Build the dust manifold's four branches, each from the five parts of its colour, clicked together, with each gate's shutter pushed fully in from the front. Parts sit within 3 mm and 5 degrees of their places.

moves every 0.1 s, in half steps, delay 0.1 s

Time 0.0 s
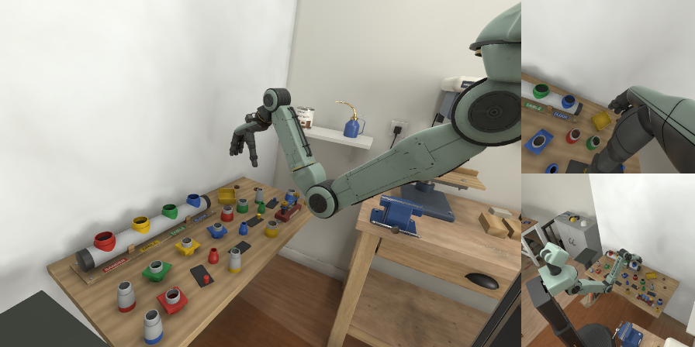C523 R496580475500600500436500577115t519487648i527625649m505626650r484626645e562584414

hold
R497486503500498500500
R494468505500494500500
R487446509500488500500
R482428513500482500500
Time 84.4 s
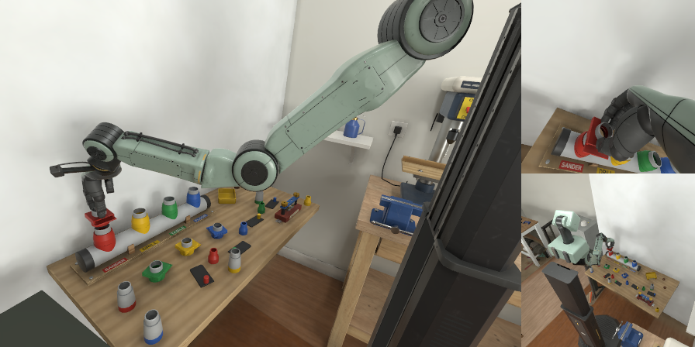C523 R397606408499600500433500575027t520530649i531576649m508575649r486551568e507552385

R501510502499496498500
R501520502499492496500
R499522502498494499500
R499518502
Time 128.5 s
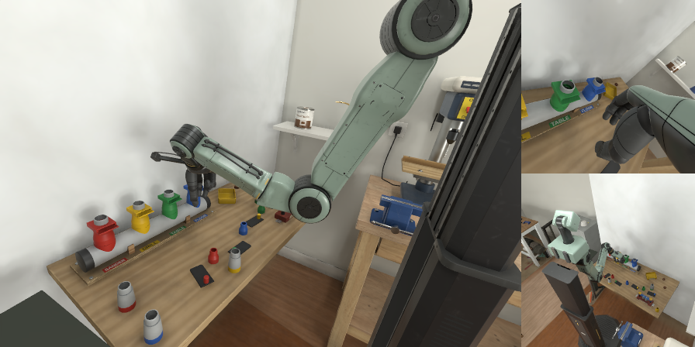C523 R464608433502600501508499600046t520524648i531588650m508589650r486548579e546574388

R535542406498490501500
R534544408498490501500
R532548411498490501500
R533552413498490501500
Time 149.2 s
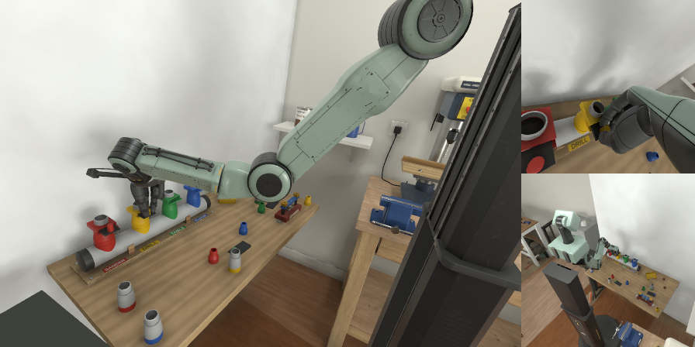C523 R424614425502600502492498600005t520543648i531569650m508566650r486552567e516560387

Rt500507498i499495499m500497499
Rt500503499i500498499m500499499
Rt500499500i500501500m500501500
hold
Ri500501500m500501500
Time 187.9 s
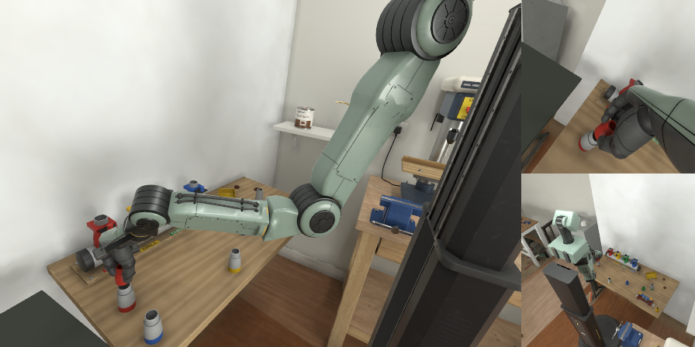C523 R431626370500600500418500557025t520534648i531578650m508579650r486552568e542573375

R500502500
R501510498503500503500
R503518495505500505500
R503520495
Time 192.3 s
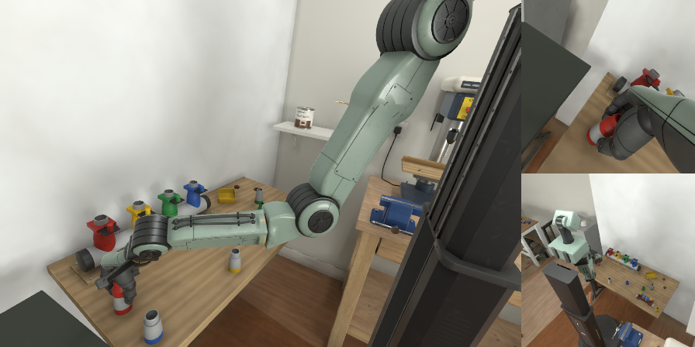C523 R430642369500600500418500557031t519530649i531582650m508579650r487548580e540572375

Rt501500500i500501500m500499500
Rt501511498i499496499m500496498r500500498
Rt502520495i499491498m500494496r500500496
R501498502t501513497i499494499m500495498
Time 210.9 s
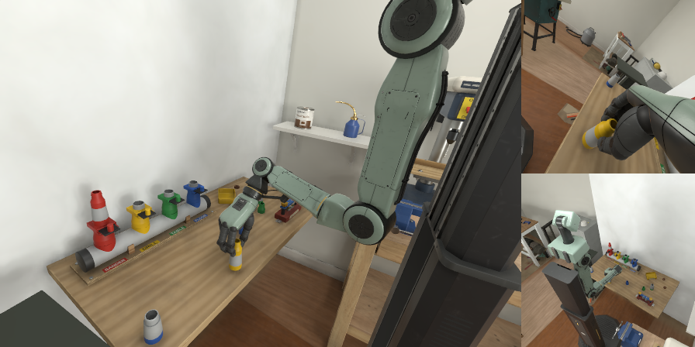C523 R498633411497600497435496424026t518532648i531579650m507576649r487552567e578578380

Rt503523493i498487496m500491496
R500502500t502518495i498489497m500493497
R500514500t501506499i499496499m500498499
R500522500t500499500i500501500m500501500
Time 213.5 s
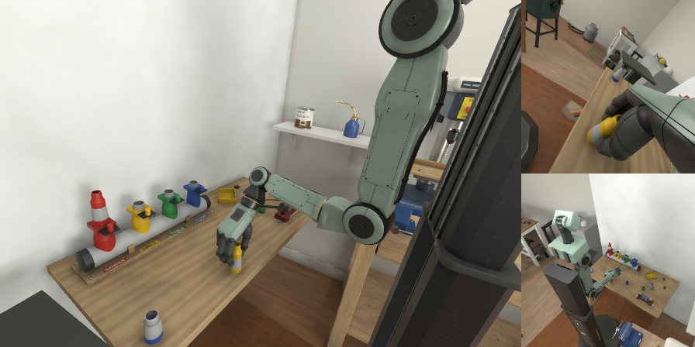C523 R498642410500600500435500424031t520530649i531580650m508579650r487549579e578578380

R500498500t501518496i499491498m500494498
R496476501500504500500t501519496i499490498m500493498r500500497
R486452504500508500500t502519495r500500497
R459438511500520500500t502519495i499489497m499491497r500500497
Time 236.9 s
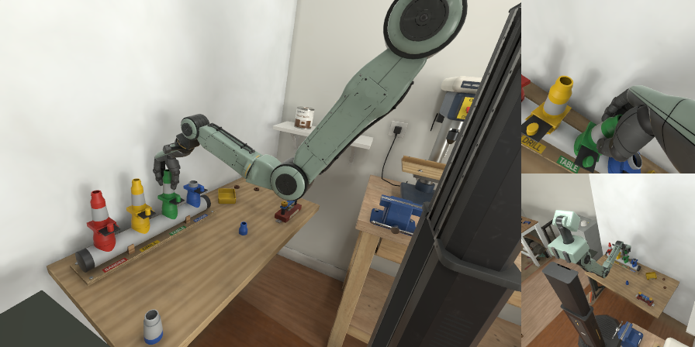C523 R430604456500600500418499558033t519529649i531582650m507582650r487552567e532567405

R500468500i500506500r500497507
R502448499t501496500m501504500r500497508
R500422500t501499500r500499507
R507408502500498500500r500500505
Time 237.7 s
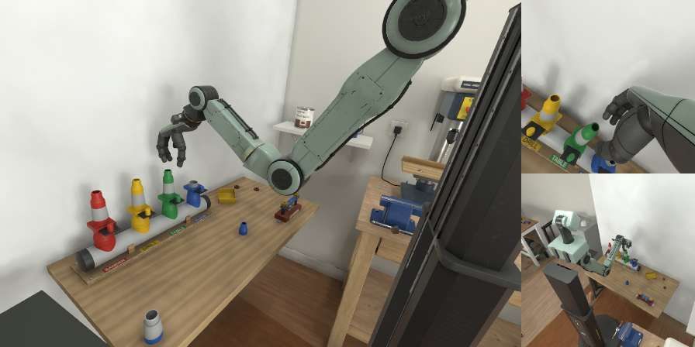C523 R439582460499600501415499552045t519524648i531588650m508588650r487548580e535567408

R595554514499482498500
R591560507499482498500
R588562504499482498500
R586564504499482498500
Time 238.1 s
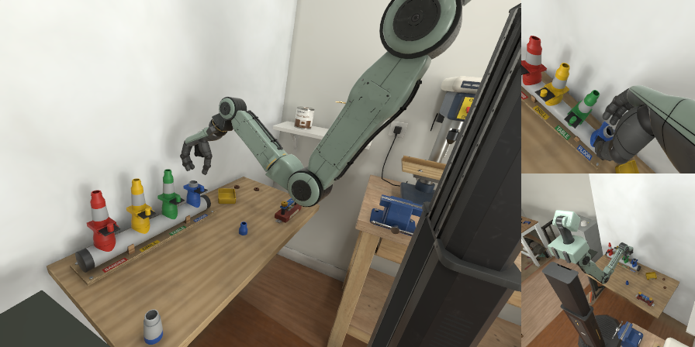C523 R460593462499600500409499540045t519524648i531588650m508588650r487548580e551573404

R583566501500482500500
R581568499500482500500
R579570495499482498500
R579572494499482498500
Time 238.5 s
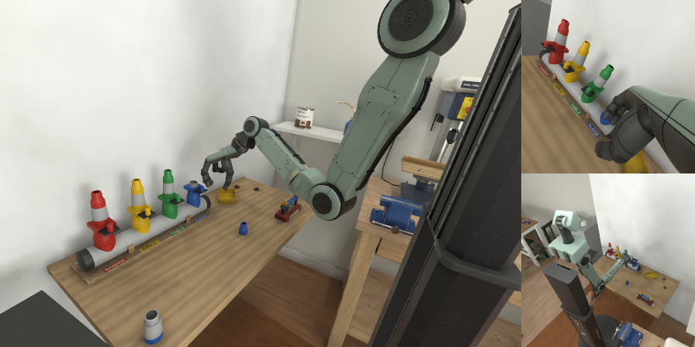C523 R478608462499600500404499527045t519524648i531588650m508588650r487548580e564577396

R577574492499484498500
R571574494499486498500
R560570492499486498500
R548564494500488500500
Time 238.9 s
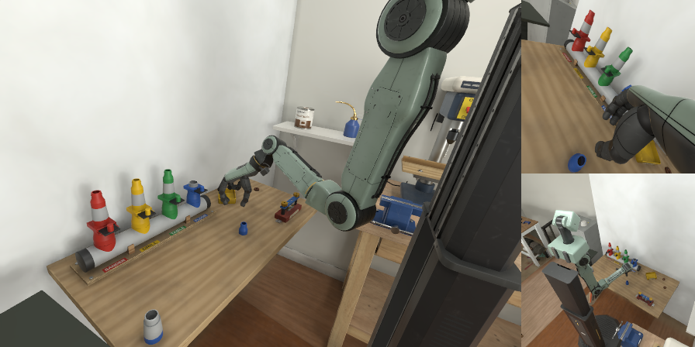C523 R495624460500600500401500515045t519524648i531588650m508588650r487548580e571578389

R532552496502492499500
R518538497501496498500
R506520498
hold
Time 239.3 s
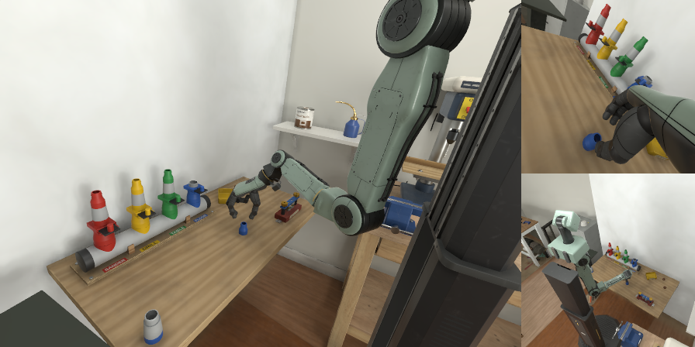C523 R501634460500600500400500509045t519524648i531588650m508588650r487548580e573578387

hold
hold
R502524501t500502500
R507550502t501508499i499497500m500497499r500500498
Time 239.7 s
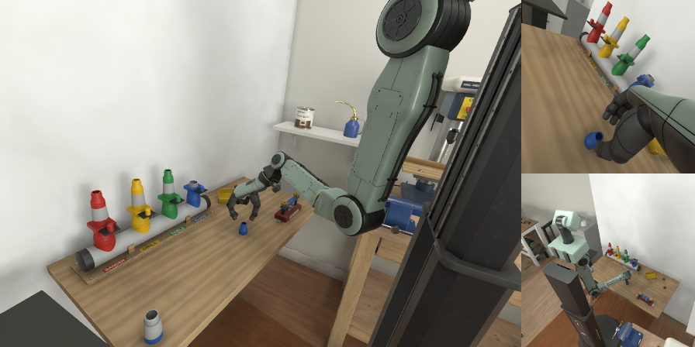C523 R501637460500600500400500509045t519524648i531588650m508588650r487548580e573578387

R505552503t500502500i499500500m500499500r500501500
R501540502t500498500r500500501
R500528500m500501501r500500501
R500520500i501500500
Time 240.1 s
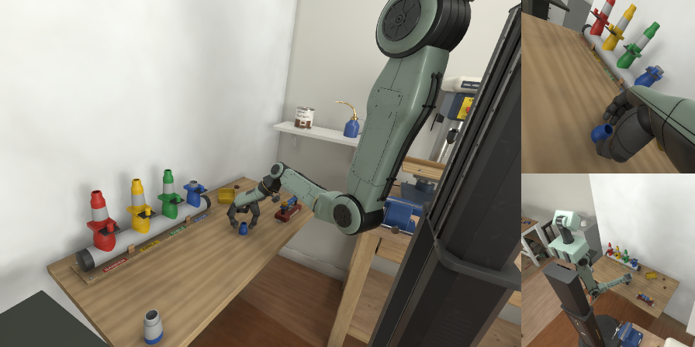C523 R501646460500600500400500509043t520525648i530588650m508587650r487549580e573578387

R500510500
hold
hold
R500502500t500503500i500498500m500496500
R500504500t500504500i500496500m500495500
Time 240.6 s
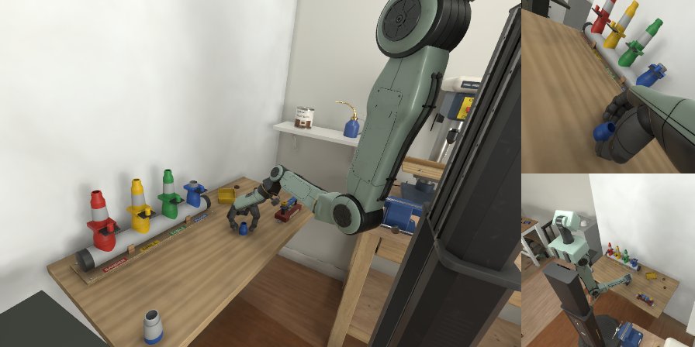C523 R501648460500600500400500509044t520524648i531588650m508588650r487549580e573578387

Rt500504501m500495500
Rt500503500i500496500m500495500
Rt500504500i500496500m500495500
Rt500505500i500496501m500495500
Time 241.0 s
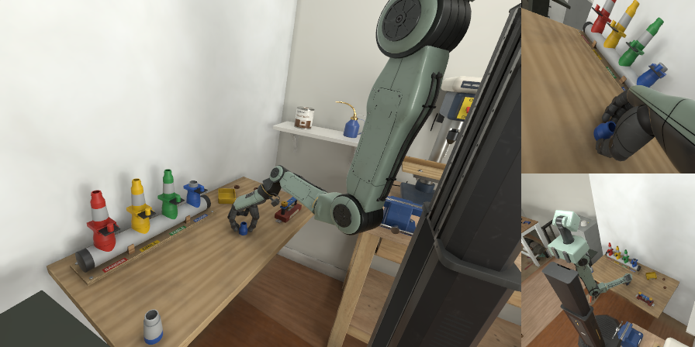C523 R501648460500600500400500509033t520529649i531583650m508581650r487549580e573578387

Ri500496500m500495500
Rt500499500i500495500m500499500
Ri500494500
Rt500507498i499498499m500496498
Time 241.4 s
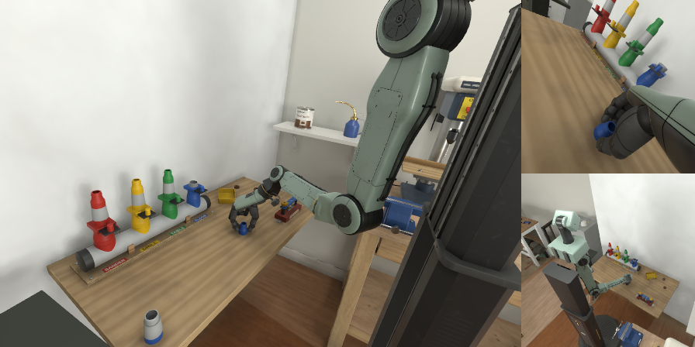C523 R501648460500600500400500509029t520530649i531578650m508578650r487549580e573578387

Rt501519496i499495498m500492497r500500497
R500496500r500500496
R499476496t501519495i499492498m499491497
R493456489t501519495r500500497
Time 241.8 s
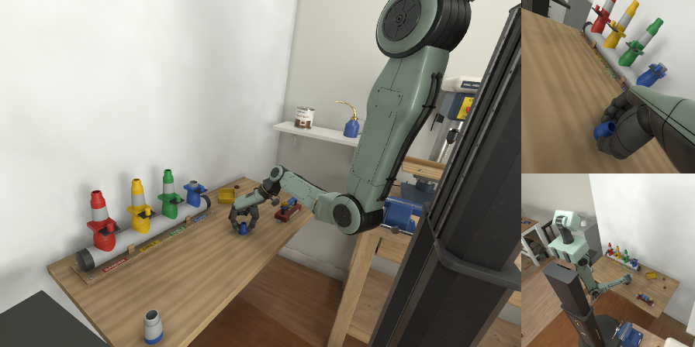C523 R501647460500600500400500509025t520533649i531578650m508577650r487549577e573578387

R475446469500504500500i498491498m499489496r500500497
R458446445500510500500t501520494i498490497r500500497
R449452426498512501500t502521494m500488496r500501497
R448460421498510501500t502524493i499489497m500487495r500501497
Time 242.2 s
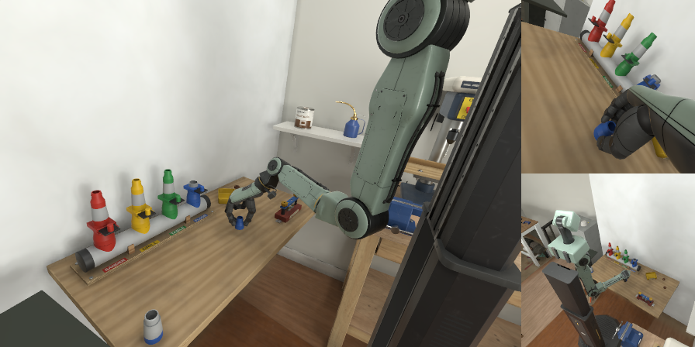C523 R495635451500600501401500514024t520533649i531577650m507576650r487549573e576578381

R448468421500510500500t502527491i498488496m500486494r500501497
R449472418501512502500i498488496r500501497
R453474415499512502500
R454476413499512502500t502526492r500501498
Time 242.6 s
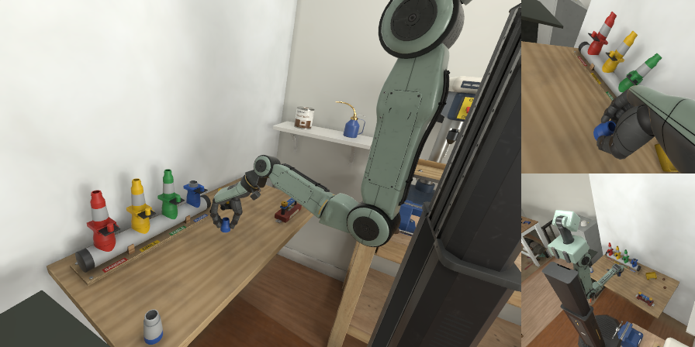C523 R483628433501600501403500523024t520534648i531577650m508576650r487550569e582578378

R457478414498512501500
R459480416498512501500
R459482416499514502500
R462484413498514501500
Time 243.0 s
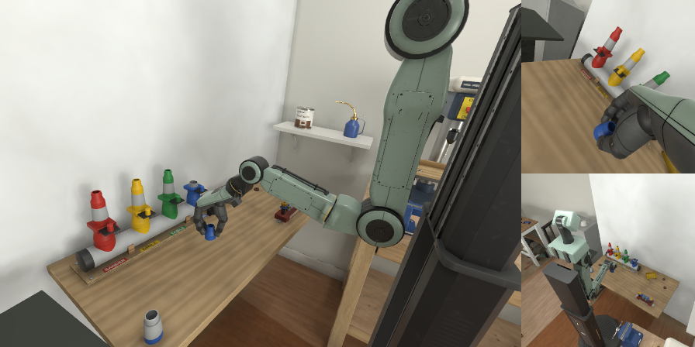C523 R474624414501600501405500532024t520534649i531577650m508576650r487551568e584578380

R464484410498512501500
R463484408498512501500
R465488406498512501500
R469490405498512501500
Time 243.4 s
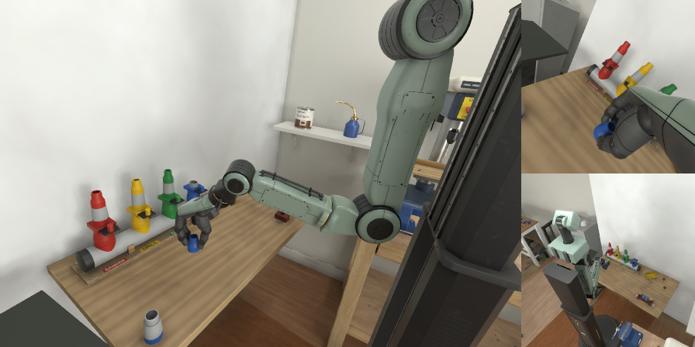C523 R466620394500600501409500542024t520534649i531577650m508576650r487551568e578578383

R471494404498512501500
R472496402498512501500
R476500401498512501500
R478506402498510501500
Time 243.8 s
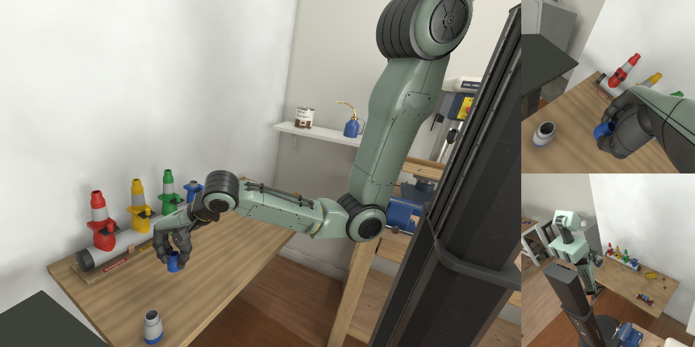C523 R459619372500600501414499551024t520534649i531577650m508576650r487551568e568578381

R483514411498508499500
R489522426498508499500
R493526450498506501500t501526492r500501500
R499528471498504501500
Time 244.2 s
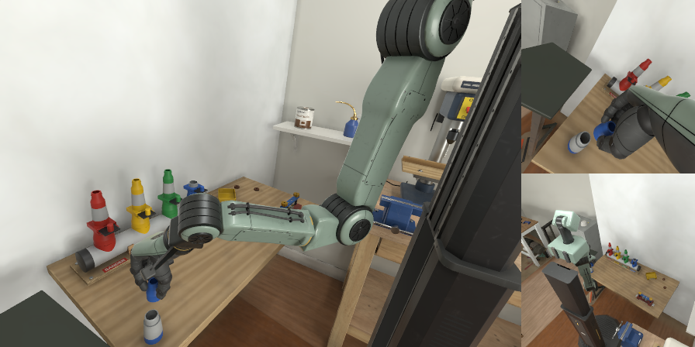C523 R456623354500600500417500556024t520534649i531577650m508576650r487551568e560577376

R501518489
R499506498
hold
hold
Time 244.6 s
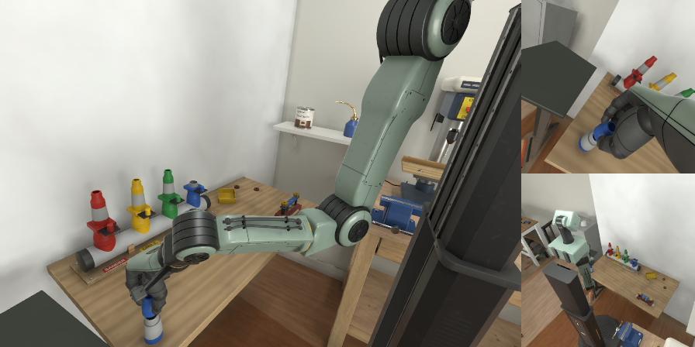C523 R455626352500600500418500558024t520534649i531577650m508576650r487552567e560577376

R500510500504500499500
R502520499506500498500
R499520498
R500520500
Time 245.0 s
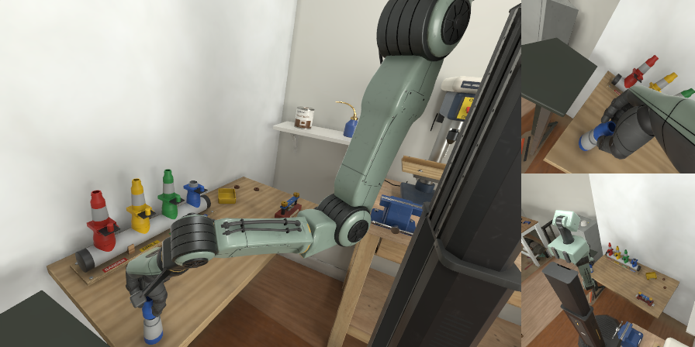C523 R456629352501600502418499557024t520534649i531577650m508576650r487552567e559577375

R500520500
R501522502
R500524500
R502526501
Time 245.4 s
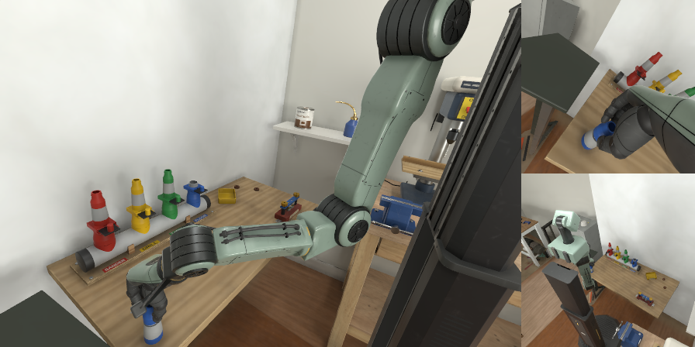C523 R455634352500600502418499557024t520534649i531577650m508576650r487552567e559577375

R506532500501500498500
R507540502501500496500
R507540502
R507536502
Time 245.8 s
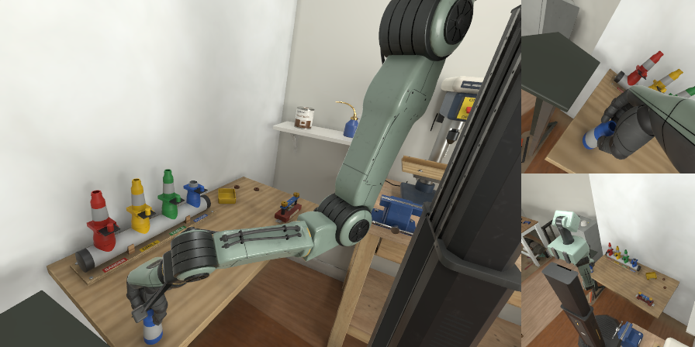C523 R455634352500600502418498557025t519533649i531577649m508576649r487552567e559577375

R505524503
R502512501501500498500
R502506501
R502500501
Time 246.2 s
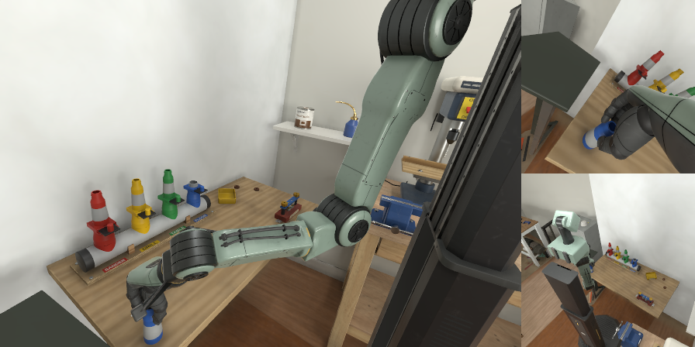C523 R455634352500600503418499557024t519533648i531577649m508576650r487552567e559577375

R501494502500500500500
R500490500
hold
hold
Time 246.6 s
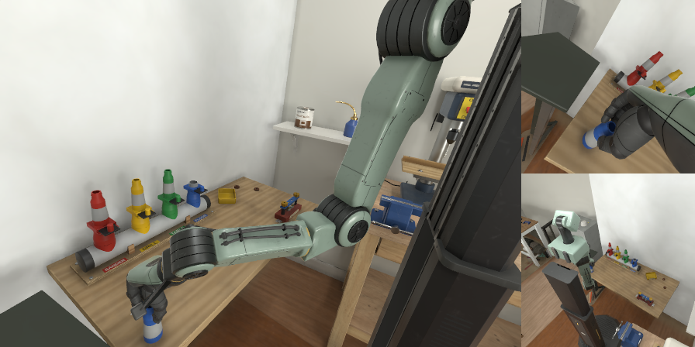C523 R455633352500600503418499557024t519534649i531577649m508576650r487552567e559577375

hold
R500504500t501513497i499494499m500493498
R500508500t500500499i500499500m500499500
R501506502t500499500i500501500m500501500
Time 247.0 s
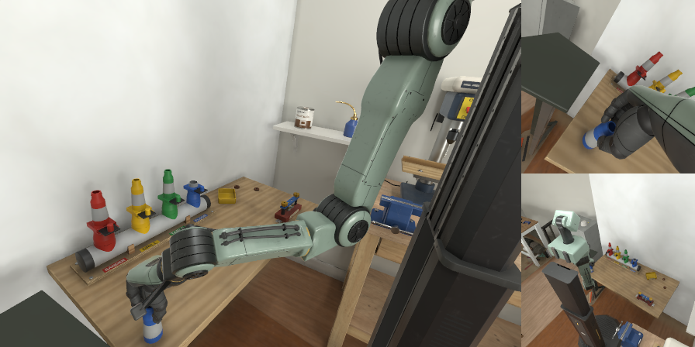C523 R455634352500600503418499557025t519533649i531578650m508577650r487552567e559577375

R500502500
Rt500501500i500501500m500501500
R500502500t500500499i500501500m500501500
R500506500t500496500i500505500m500506500r500500501
R501514502498500501500t500495500i500508500m500508499r500498505
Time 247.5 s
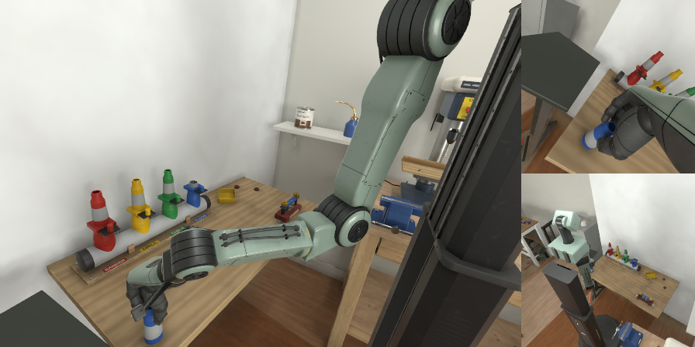C523 R455634352500600503418499557029t519531648i531579650m508579650r487552568e559577375

R499522502i500506500r500497508
R499528502498500501500t500499500i500502500m500502500r500497508
R500526500496500501500i500499500r500499506
R500520500r500500504
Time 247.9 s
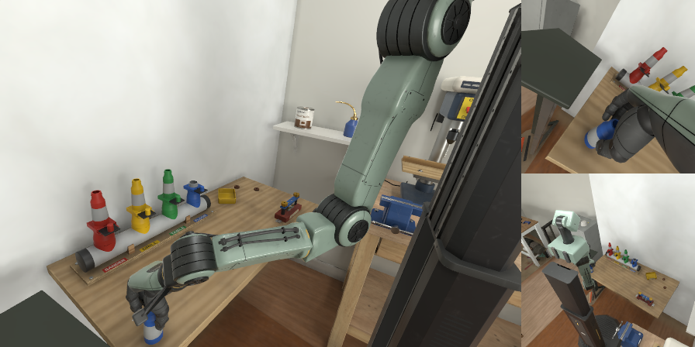C523 R455639352500600501418500557040t519527648i531586650m508586650r487548576e560577376

R501512502m500499500
Rt500501500
hold
hold
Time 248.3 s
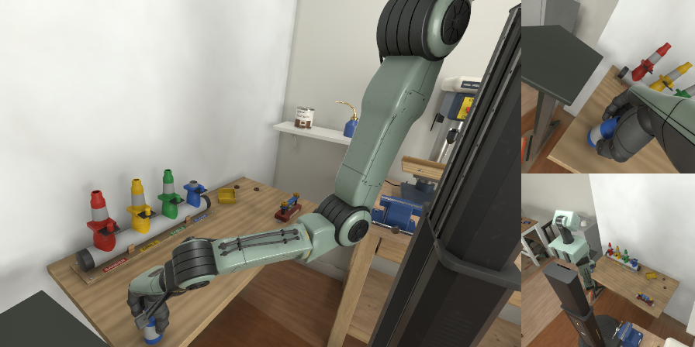C523 R455641352500600500418500558039t519527649i531585650m508585650r487549579e560577376

R499502498t500503500i500497500m500497500r500500501
R501504498t500504500i500496500m500495500
Rt500504500i500496500m500495500
Rt500504500i500496500m500498500
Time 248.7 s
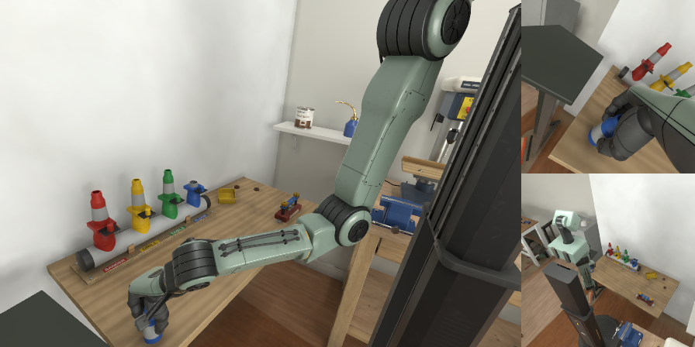C523 R455642352500600500418500557032t519530649i531581650m508581650r487549580e560577376

Rt500499500i500495500m500501500
Rt500504499i499498500m500497499
Rt501515496i499495498m500492497r500500497
R500498500t502521495i499493498m500490497r500500496
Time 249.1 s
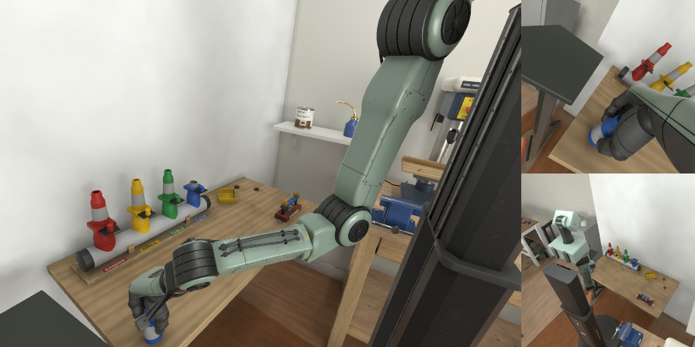C523 R456642352500600500418500557030t519530648i531579650m508580650r487549579e560577376

R499476504t502519495
R499452511i499491498m500490497r500500497
R497436536t502518495r500500497
R497430565t502520495i498490497m499489496r500500497
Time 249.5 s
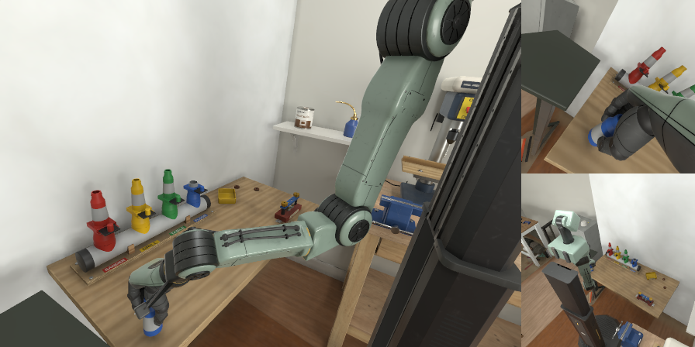C523 R455633355500600500418500557029t519532648i531580650m508580650r487549575e561577377

R495434582t503523494i498489497m499488496r500500497
R492440587t503525492i498488496m499487495r500501497
R493446591r500501497
R494450593r500501497
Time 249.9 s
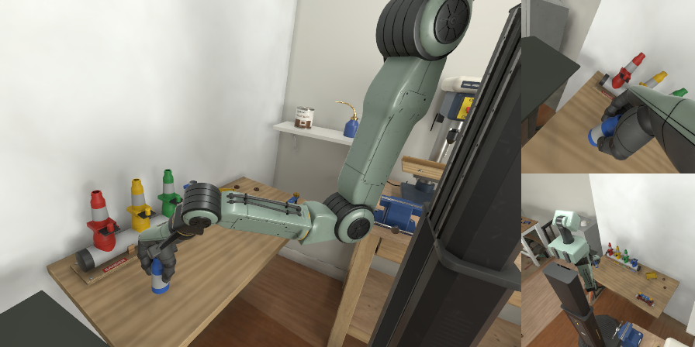C523 R454619375500600499418500557028t519533648i531579650m507580650r487550571e564578380

R494454593r500501497
R492454595
R492456595
R493460597
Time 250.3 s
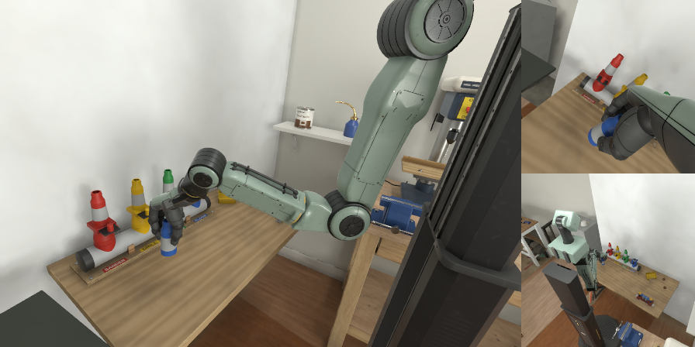C523 R452609396500600499418500557028t519533648i531580650m507580650r487551568e562578383

R493462597
R493462599
R493464599
R491468600
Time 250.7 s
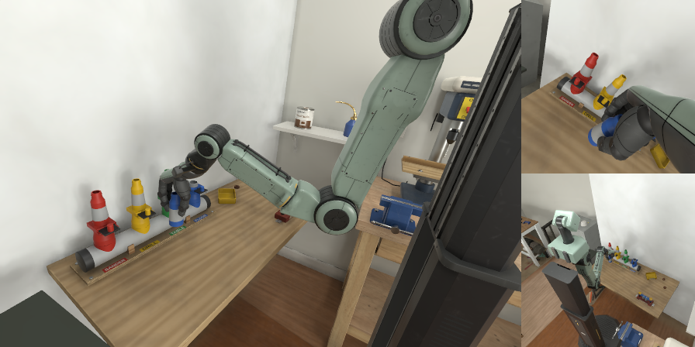C523 R451601418500600499418500557028t519533648i531580650m507580650r487551568e556577387

R492470602
R492470602
R494474601
R494478603
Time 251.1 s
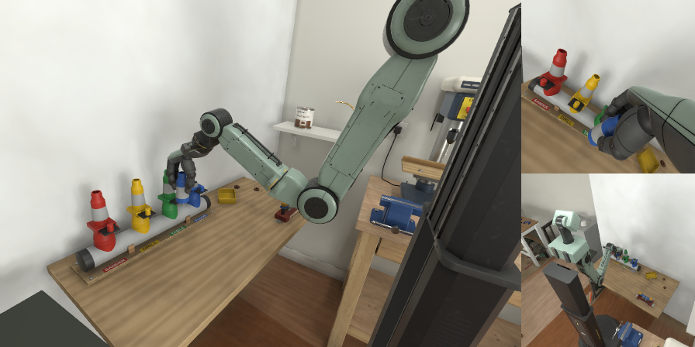C523 R449594440500600499418500557028t519533648i531580650m507580650r487551568e548574395

R494482603
R492484603
R492490603
R492496603
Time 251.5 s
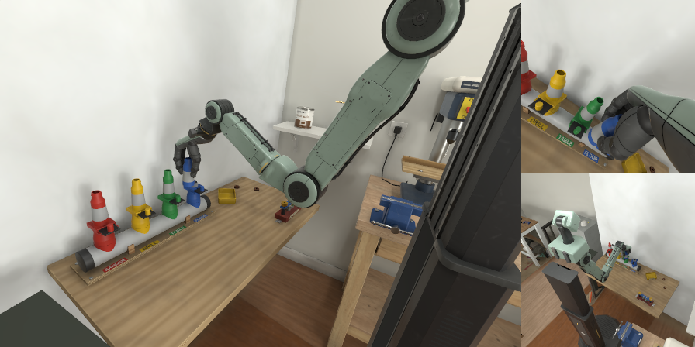C523 R448591463500600499418501557028t519533648i531580650m507580650r487551568e540569407

R494506593
R495516576
R496524549
R498526525
